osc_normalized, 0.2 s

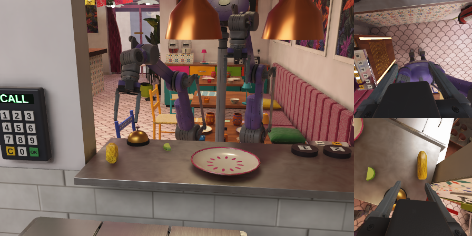R 591 -351 112, 52 0 -86, 26 -95 16, 62. L 281 55 207, 0 0 -100, 0 -100 0, 80. Camera 1691 -31 440, -95 -12 -28, -12 99 0

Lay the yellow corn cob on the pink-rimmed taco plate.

[0.215, -0.080, -0.090, -0.015, -0.085, 0.061, -0.55, 0.000, 0.000, 0.000, 0.000, 0.000, 0.000, -1.00]
